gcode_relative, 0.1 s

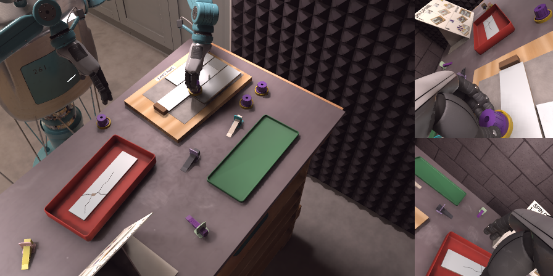R 508 -27 250, 0 0 -100, 100 0 0, 96, tips 15 -12 123, 21 106 124, 4 106 125. L 551 289 67, 0 1 -100, -53 85 1, 21, tips 16 -28 124, 24 -65 125, 6 -64 125. Base. Camera 1367 -391 1130, -46 41 -79, 69 72 -3

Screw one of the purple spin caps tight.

T2 G91 G1 X0.0 Y0.0 Z0.0 A0.0 B0.0 C-11.4 S6.3
